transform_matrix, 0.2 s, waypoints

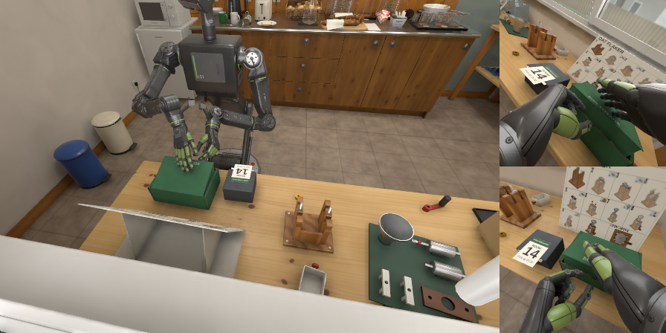R 522 68 129, -19 46 -87, 98 9 -17, 29, tips 56 104 74, 27 143 97, 5 153 102, -17 145 97, -40 124 84. L 527 63 114, 74 -51 -43, -57 -82 -1, 11, tips 15 -30 124, 15 -67 126, 7 -44 74, -10 -40 66, -21 -39 60. Base. Camera 1180 422 756, -69 -14 -71, -18 98 -2
right matrix: -0.001 0.982 -0.187 0.522 0.884 0.089 0.460 0.068 0.468 -0.165 -0.868 0.129; gripper: 0.029; thumb: 0.056 0.104 0.074; index: 0.027 0.143 0.097; middle: 0.005 0.153 0.102; ring: -0.017 0.145 0.097; little: -0.040 0.124 0.084
left matrix: 0.352 -0.572 0.741 0.527 -0.253 -0.820 -0.513 0.063 0.901 -0.007 -0.433 0.114; gripper: 0.011; thumb: 0.015 -0.030 0.124; index: 0.015 -0.067 0.126; middle: 0.007 -0.044 0.074; ring: -0.010 -0.040 0.066; little: -0.021 -0.039 0.060
base: 0.000 0.000 0.000

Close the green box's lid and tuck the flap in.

right matrix: -0.080 0.979 -0.185 0.515 0.899 0.151 0.410 0.056 0.430 -0.134 -0.893 0.114; index: 0.027 0.142 0.098; middle: 0.004 0.153 0.102; ring: -0.018 0.145 0.097; little: -0.042 0.120 0.087
left matrix: 0.351 -0.572 0.741 0.512 -0.253 -0.820 -0.514 0.071 0.901 -0.007 -0.433 0.118; gripper: 0.009; index: 0.015 -0.064 0.125; middle: 0.006 -0.044 0.074
